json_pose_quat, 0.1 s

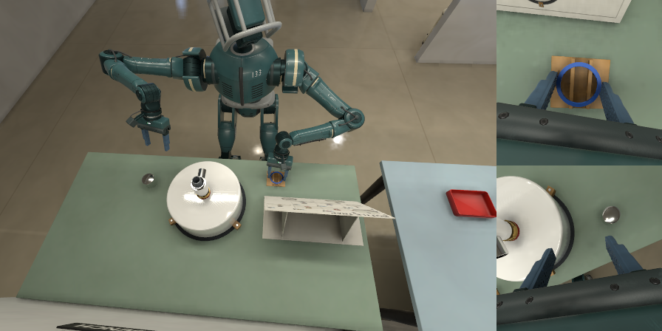R 407 -317 1006, 40 -10 -91, -24 -97 0, 76. L 400 175 763, 37 -6 -93, -16 -99 0, 64. Base. Camera 881 102 1736, -48 -6 -87, -7 100 -3
{"right": {"position": [0.407, -0.317, 1.006], "rotation": [0.025, 0.970, -0.120, 0.211], "gripper": 0.076}, "left": {"position": [0.400, 0.175, 0.763], "rotation": [0.015, 0.979, -0.076, 0.188], "gripper": 0.064}, "base": [0.000, 0.000, 0.000]}

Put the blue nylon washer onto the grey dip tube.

{"right": {"rotation": [0.025, 0.969, -0.121, 0.212]}, "left": {"position": [0.400, 0.175, 0.764], "gripper": 0.027}}
